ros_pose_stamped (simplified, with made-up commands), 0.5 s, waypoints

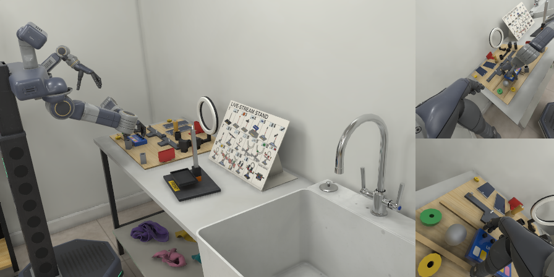R 486 85 34, 0 0 -100, 100 -2 0, 86, tips 15 -4 125, 24 97 125, 6 97 125, -10 40 66, -22 39 60. L 348 330 292, -8 -16 -98, -91 42 0, 96, tips 15 12 123, 21 -106 124, 4 -106 125, -13 -107 122, -28 -104 102. Base. Camera -235 -2038 828, 45 82 -36, 86 -51 -8
right_pose: {position: {x: 0.4858, y: 0.0853, z: 0.0340}, orientation: {x: 0.713, y: 0.701, z: 0.001, w: 0.001}}
right_gripper: {position: 0.0861}
right_thumb: {thumb_x: 0.0150, thumb_y: -0.0038, thumb_z: 0.1246}
right_index: {index_x: 0.0241, index_y: 0.0972, index_z: 0.1251}
right_middle: {middle_x: 0.0064, middle_y: 0.0973, middle_z: 0.1255}
right_ring: {ring_x: -0.0101, ring_y: 0.0403, ring_z: 0.0657}
right_little: {little_x: -0.0216, little_y: 0.0388, little_z: 0.0596}
left_pose: {position: {x: 0.3483, y: 0.3295, z: 0.2924}, orientation: {x: 0.534, y: -0.841, z: 0.046, w: 0.075}}
left_gripper: {position: 0.0960}
left_thumb: {thumb_x: 0.0151, thumb_y: 0.0120, thumb_z: 0.1231}
left_index: {index_x: 0.0211, index_y: -0.1057, index_z: 0.1242}
left_middle: {middle_x: 0.0040, middle_y: -0.1062, middle_z: 0.1253}
left_ring: {ring_x: -0.0125, ring_y: -0.1069, ring_z: 0.1215}
left_little: {little_x: -0.0281, little_y: -0.1044, little_z: 0.1022}
base: {forward: 0.0000, left: 0.0000, turn_left: 0.000}

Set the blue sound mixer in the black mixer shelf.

right_pose: {position: {x: 0.4859, y: 0.0854, z: 0.0342}, orientation: {x: 0.713, y: 0.701, z: 0.001, w: 0.001}}
right_gripper: {position: 0.0703}
right_thumb: {thumb_x: 0.0152, thumb_y: 0.0028, thumb_z: 0.1247}
right_index: {index_x: 0.0240, index_y: 0.0856, index_z: 0.1261}
right_middle: {middle_x: 0.0063, middle_y: 0.0880, middle_z: 0.1255}
right_ring: {ring_x: -0.0101, ring_y: 0.0403, ring_z: 0.0654}
right_little: {little_x: -0.0214, little_y: 0.0388, little_z: 0.0596}
left_pose: {position: {x: 0.3483, y: 0.3294, z: 0.2924}, orientation: {x: 0.534, y: -0.841, z: 0.046, w: 0.074}}
base: {forward: 0.0000, left: -0.0002, turn_left: 0.000}
